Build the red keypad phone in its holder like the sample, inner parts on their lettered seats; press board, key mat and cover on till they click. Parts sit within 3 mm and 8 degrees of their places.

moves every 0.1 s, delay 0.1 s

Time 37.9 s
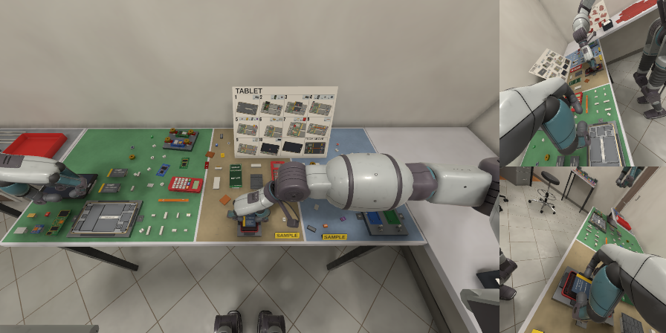C553 R502659313500600500400500505022t524528634i525586635m509555579e638582299 L384609308500600500406500466008t524462633i526421635m509446593e333539196 E500553

R500502500
hold
hold
R500500500
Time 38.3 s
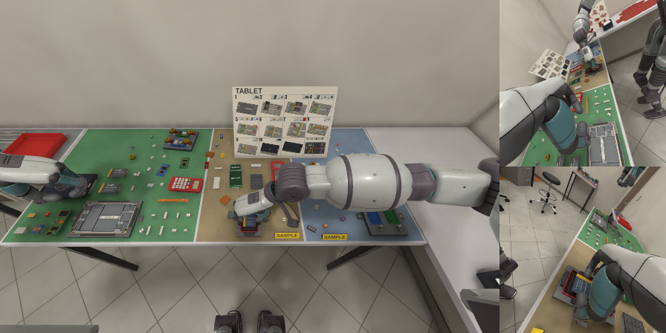C553 R502660313500600500400500504022t524528634i525586635m509555579e638582299 L384609308500600500406500466008t524462633i526421635m509446593e333539195 E500553

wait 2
Rt500502499i501497499
Rt501500500i500499500
Rt500499500i500501500
hold
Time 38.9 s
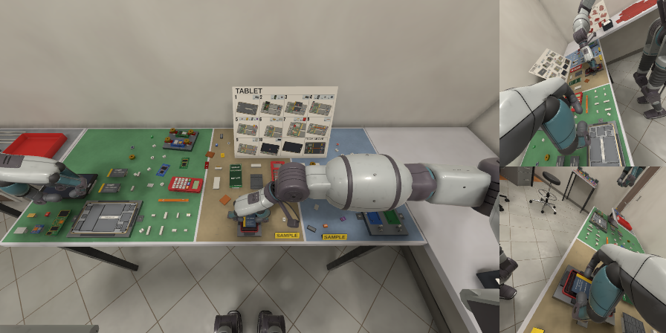C553 R502660313500600500400500504022t525528634i525586635m509555579e638582299 L384609308500600500406500466008t524462633i526421635m509446593e333539195 E500553

Rt500498500i500502500
R500498500t499496500i499505500m500499506
R499491502t499495501i498506501m500498509
R498483506t499497501i499505501m500498509
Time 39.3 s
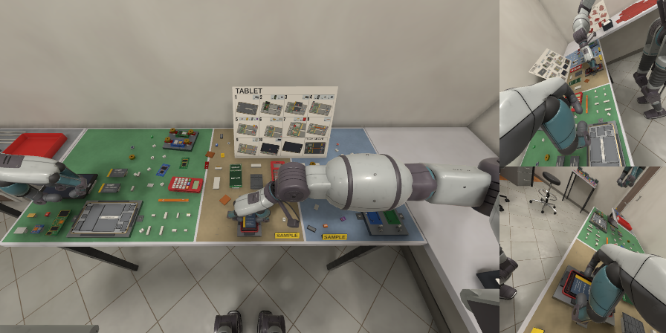C553 R502659313500600500400500504028t524524634i524591636m509554584e638582300 L384609308500600500406500466008t524462633i526421635m509446593e333539195 E500553

R494481522t500499501m500500508e493485515
R489484540500499500500
R485490555499498500500m500501503
R483496560499498500500m500501502
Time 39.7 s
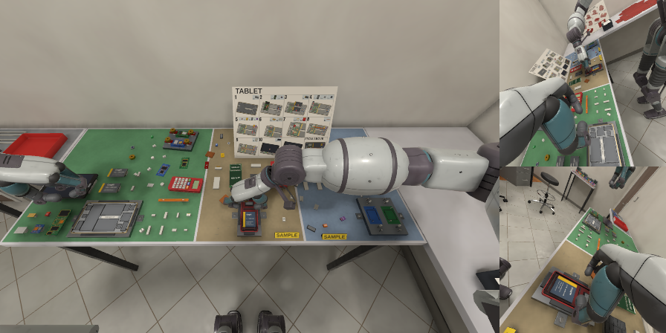C553 R498652328500600500400500503030t524523635i524594636m509554592e633576308 L384609308500600500406500466008t524462633i526421635m509446593e333539196 E500553

R482499563500498500500
R483499561e470496525
R485500556501499500500e471496523
R486500550501499500500e473499519
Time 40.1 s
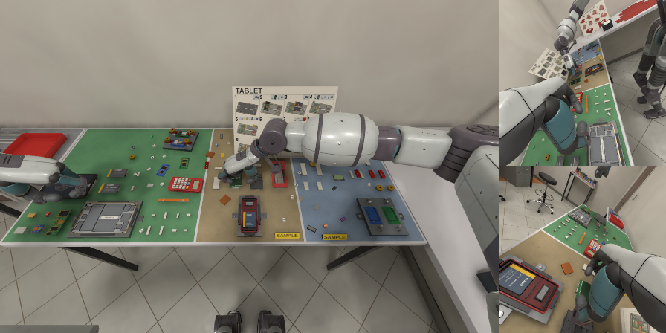C553 R491652353500600499400500501031t524523635i524594636m509554593e620574318 L384609308500600500406500466008t524462633i526421635m509446593e333539195 E500553

R489502537501499500500e479502513
R493501526501499500500e485502508
R497503515e491502504
R498504508e495502502
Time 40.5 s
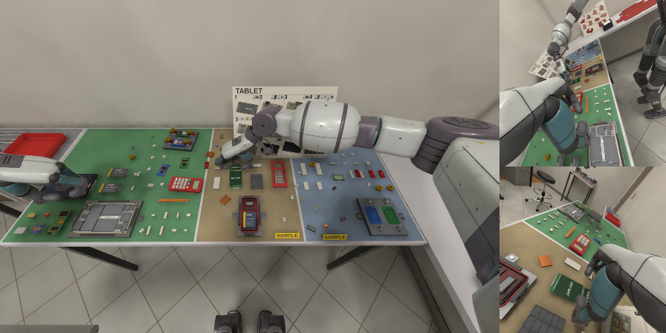C553 R487653365500600499400500499031t524523635i524594636m509555593e613575322 L384609308500600500406500466008t524462633i526421635m509446593e333539196 E500553

R499504504
R500503502
hold
hold
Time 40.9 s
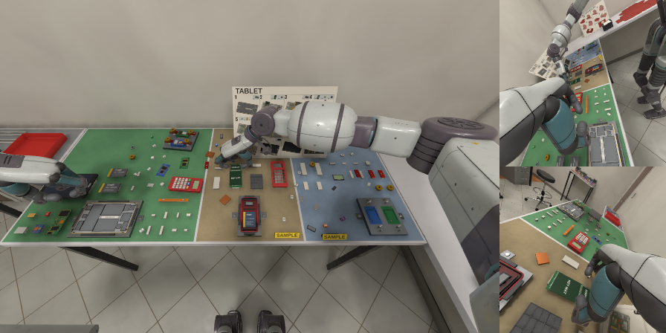C553 R487654366500600500400500499031t524523635i524594636m509555593e612576323 L384609308500600500406500466008t524462633i526421635m509446593e333539196 E500553

hold
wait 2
R500505497
R500511493
R501517490
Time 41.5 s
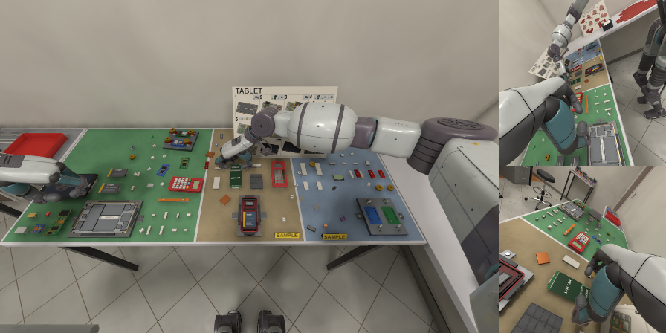C553 R487656365500600500400500499031t524523635i524594636m509555593e612577322 L384609308500600500406500466008t524462633i526421635m509446593e333539196 E500553

R501519491500501500500
R501517494
R500513497
R500508499
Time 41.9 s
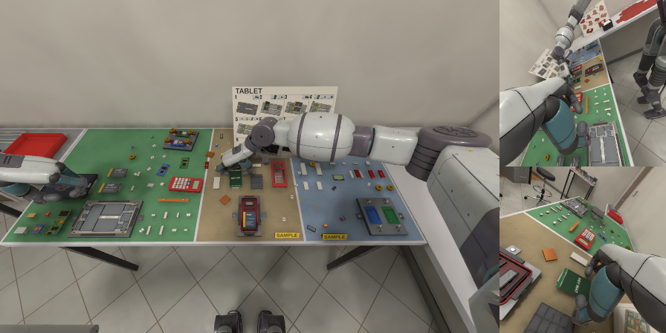C553 R487663362500600500400500500031t524523635i524594636m509555593e613581321 L384609308500600500406500466008t524462633i526421635m509446593e333539196 E500553

R500504500
hold
R500500500
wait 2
Rt500503498i500496499
Rt500505498i501495499
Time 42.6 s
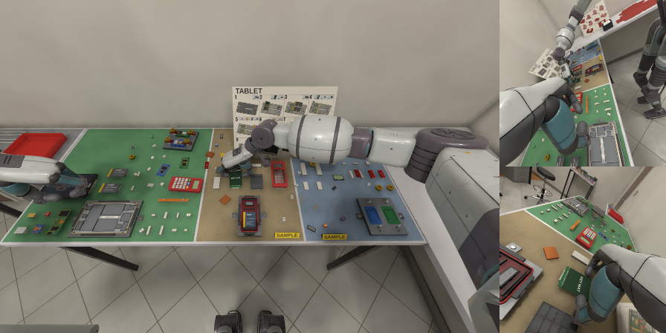C553 R487664362500600500400500500030t524523635i524593636m509555593e613581320 L384609308500600500406500466008t524462633i526421635m509446593e333539196 E500553

hold
Rt500499500i500499499
Rt500500501i500497499m500500499
Rt500503500i500495498m500499496
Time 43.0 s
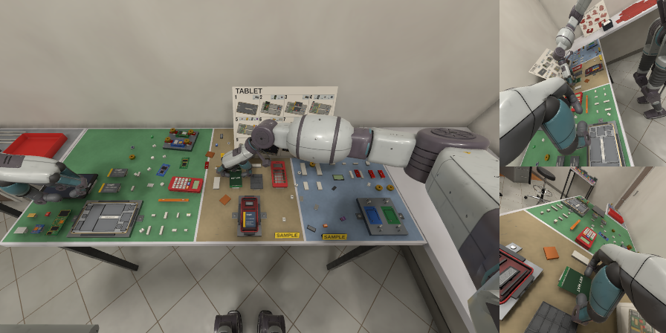C553 R487664362500600500400500500027t524525634i525590635m509555593e613581320 L384609308500600500406500466008t524462633i526421635m509446593e333539196 E500553

Ri501495499
Rt501506498i501494499m500500496
R500495500m500500496
R500487500m500500496e503491503
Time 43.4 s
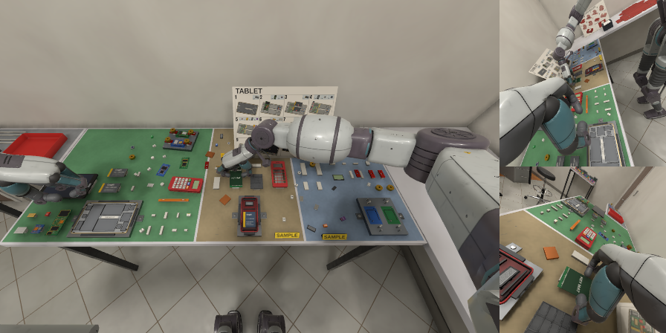C553 R487663362500600500400500500026t525525634i525589636m509554587e613581320 L384609308500600500406500466008t524462633i526421635m509446593e333539196 E500553

R502476494t500506498m500500496e508485501
R506469482t500504498i501496498m500500496e516482497
R511471467500501500500i501495498e525485490
R516485450t500504498i501494498m500501497e531492482
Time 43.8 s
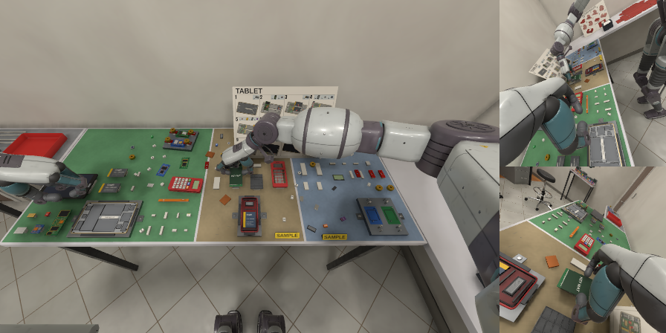C553 R490652355500600501400500501025t525526634i525589636m509554583e619574319 L384609308500600500406500466008t524462633i526421635m509446593e333539195 E500553

R520496441499502500500e533498476
R520498439e533500474
R519502441499502500500t500504499m500501498e530504474
R517506446e526507474
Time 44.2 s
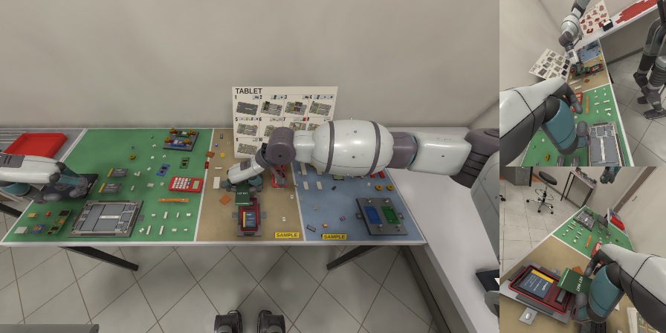C553 R498651331500600500400500503026t525526634i525589636m509555580e632575309 L384609308500600500406500466008t524462633i526421635m509446593e333539196 E500553

R513509459499501500500e518507479
R508514475e510508486
R504516488e503508493
R501513497e500506498
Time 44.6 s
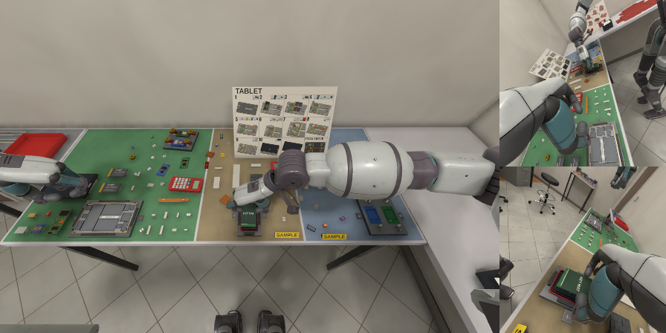C553 R502656318500600500400500504026t525526634i525589636m509556579e637578302 L384609309500600500406500466008t524462633i526421635m509446593e333539196 E500553

R500509501e499503500
R500506500
R500502500
hold
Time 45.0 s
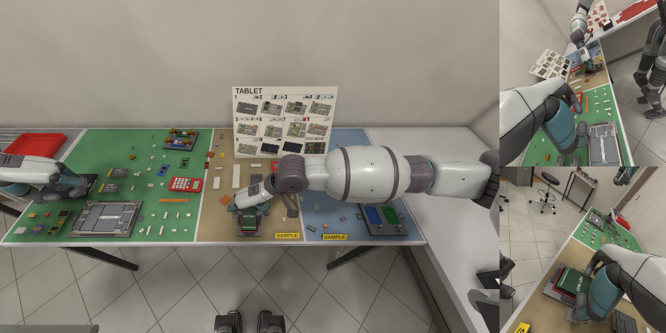C553 R502659318500600500400500504026t525526634i525589636m509556579e637579302 L384609308500600500406500466008t524462633i526421635m509446593e333539196 E500553

hold
hold
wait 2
R500502500500499501500
R501504501499499501500
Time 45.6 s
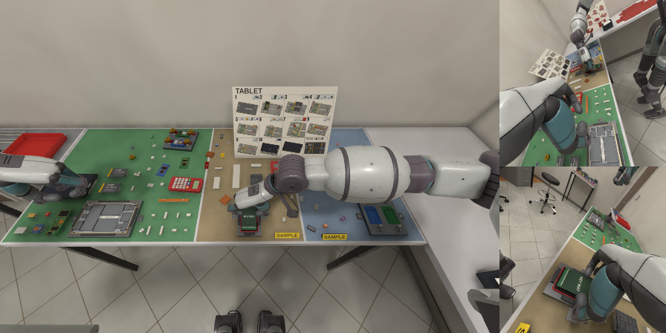C553 R502659318499600499400499504026t525526634i525589636m509556579e637579302 L384609308500600500406500466008t524462633i526421635m509446593e333539196 E500553

R501504501
R501503501
R500502500500499500500
R500501500
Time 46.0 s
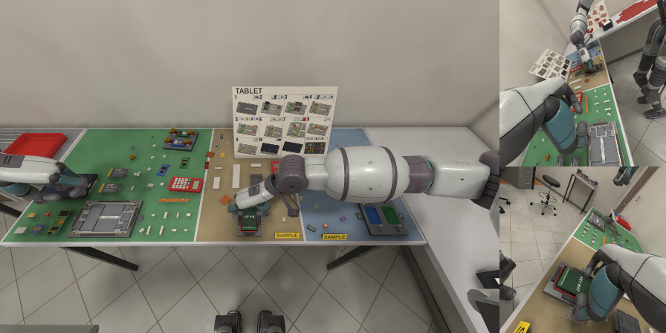C553 R502660318499600498400499503026t525526634i525589635m509556579e637579302 L384609308500600500406500466008t524462633i526421635m509446593e333539196 E500553

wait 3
Rm500500501
R500501500t499501499i500498499m500499506
Rt499499499i499502499m500499510
Rt499498499i499503499m500501509
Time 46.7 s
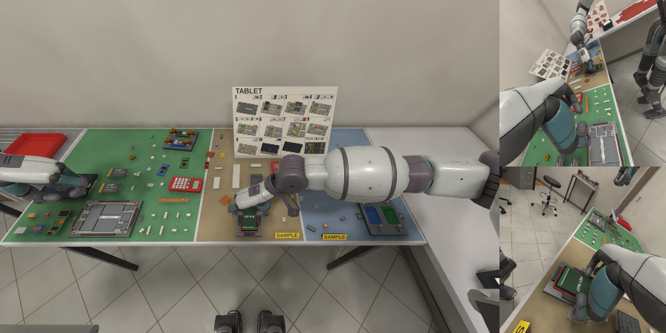C553 R502660318499600498400499503026t525526634i525590635m509555583e637579302 L384609308500600500406500466008t524462633i526421635m509446593e333539196 E500553

Ri499503500m500500507
R500499500m500499505
R500497500i500501500
R500495500
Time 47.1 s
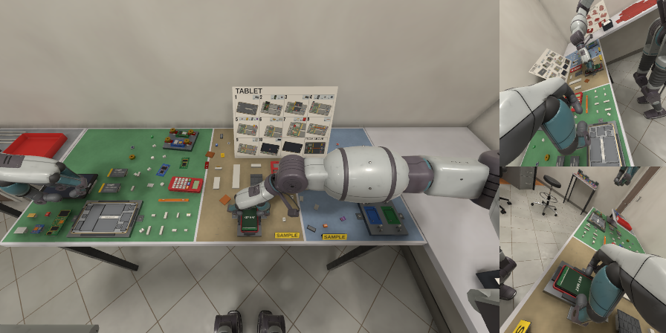C553 R502660318499600498400499502029t524524633i524593635m509554592e637579302 L384609308500600500406500466008t524462633i526421635m509446593e333539196 E500553

R500495500
R500497500
hold
hold
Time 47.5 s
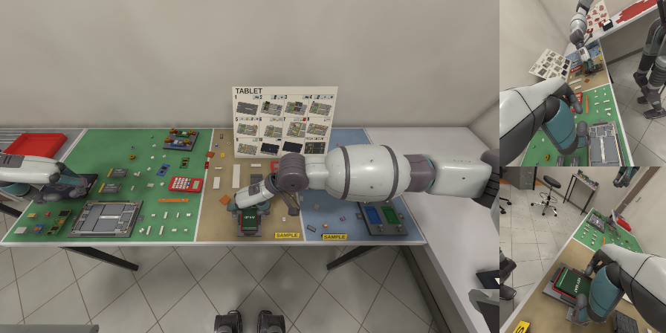C553 R502658318499600498400499502029t524524633i524593635m509554593e637578302 L384609308500600500406500466008t524462633i526421635m509446593e333539196 E500553

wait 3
Rt500503500i500496500
R500501501t500507500i501493500
R500502502501500499500t500510500i501490500
R500502502t500501500i500499500m500500499
R500502502501500500500t500501499i500499499m500500497
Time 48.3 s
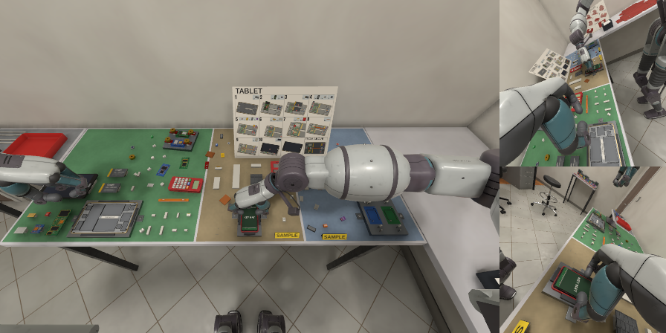C553 R502659319500600499400500502017t524531633i525585635m509554593e637579302 L384609308500600500406500466008t524462633i526421635m509446593e333539196 E500553

R500502502501500500500t500498500i500498500m500501500
R500502501t500503501i500496501m500500501
Rt500504501i500497501
hold
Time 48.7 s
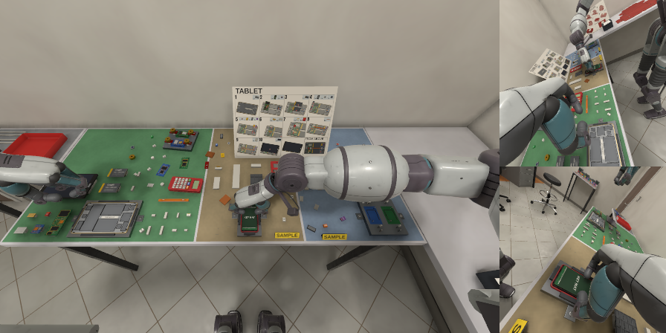C553 R502660320500600500400500503017t524531633i526583635m509554593e637579302 L384609308500600500406500466008t524462633i526421635m509446593e333539196 E500553

Rt500500499i500498499
Rt500499500i500499500
Rt500498500
Rt500501499i500498499m500500499
R500503500t500502500i500501500m499500500
R500506500t500502500i500499500m500500499
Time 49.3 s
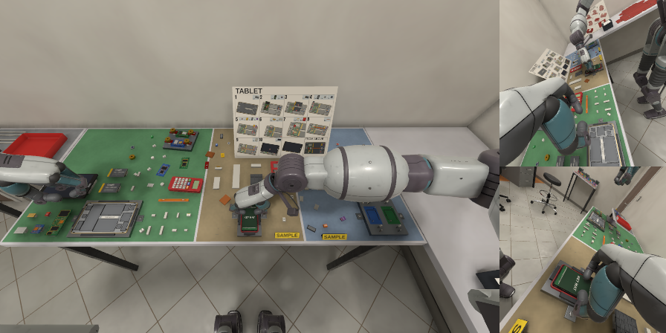C553 R502660320500600500400500503014t524533633i526581635m509554592e637579302 L384609308500600500406500466008t524462633i526421635m509446593e333539196 E500553

R500507500i500501501m500500501
R500508500
R500511500
R501512500i499502502
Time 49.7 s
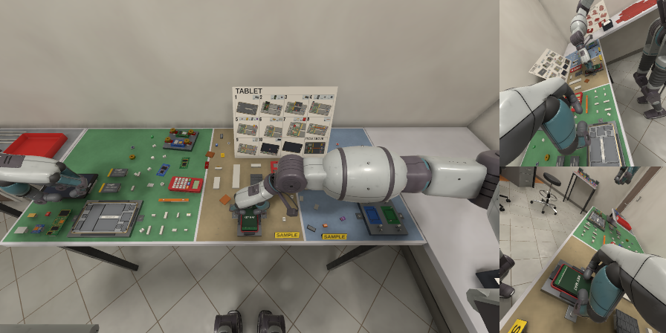C553 R502661320499600500400500503012t524534633i526580634m509554593e636580303 L384609309500600500406500466008t524462633i526421635m509446593e333539196 E500553

R501512500i499503503
Ri499503503
Rt501501501i500500502m500500498
Rt500503500i500498501m500499496
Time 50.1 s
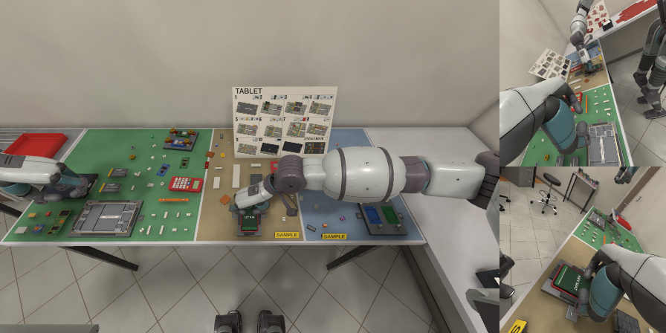C553 R502661320499600500400499503011t524535632i526580633m509554593e636580303 L384609309500600500406500466008t524462633i526421635m509446593e333539196 E500553

R500500501500500500500m500500497
R500498500t500501501i500500502m500500499
R501495500501500499500t500497501i499503501m500500502
R503488500t500494501i499506501m500500503
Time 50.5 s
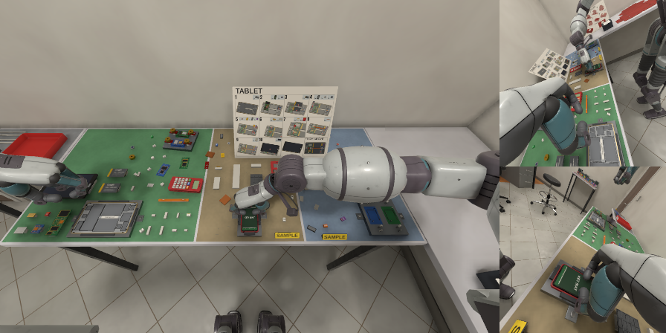C553 R502661319499600499400499503008t524537632i526579634m509554590e637580302 L384609308500600500406500466008t524462633i526421635m509446593e333539195 E500553

R506481502501497500500i499505501
R522479510500489500500m500501501
R539482518500481500500
R548489524499477500500
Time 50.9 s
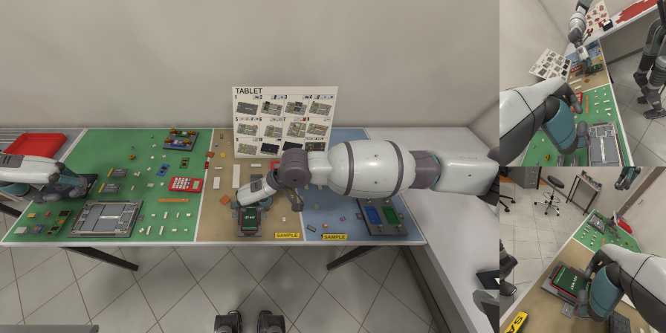C553 R508653322500600501400500492017t524532633i525585635m509554593e642571301 L384609308500600500406500466008t524462633i526421635m509446593e333539196 E500553

R551497524499475500500
R554500525499474500500
R557500527499472499500
R560500528499470499500e502491500
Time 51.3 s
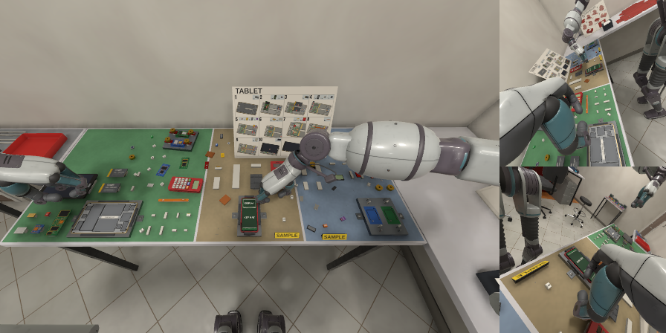C553 R530652332499600501409499458017t524532633i525585635m509555593e647566296 L384609308500600500406500466008t524462633i526421635m509446593e333539196 E500553

R561500529499470499500e499490505
R561500529499470498500e497492507
R561501529499470498500e495494509
R561500530500470498500e494493510
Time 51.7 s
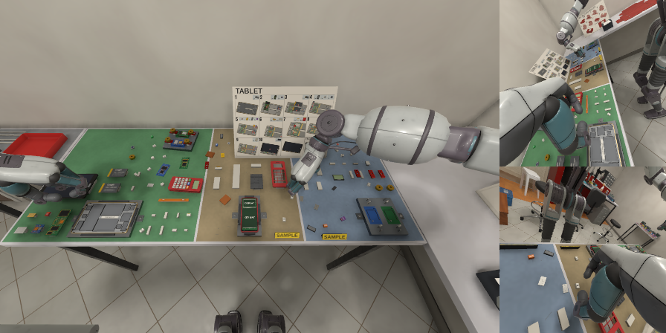C553 R555652344499600500435499424017t524532633i525585635m509555593e647563297 L384609308500600500406500466008t524462633i526421635m509446593e333539195 E500553

R561500529500470498500e493493510
R559501527500471498500e493493510
R555500526500472498500e493493510
R545503520500477498500e494495508
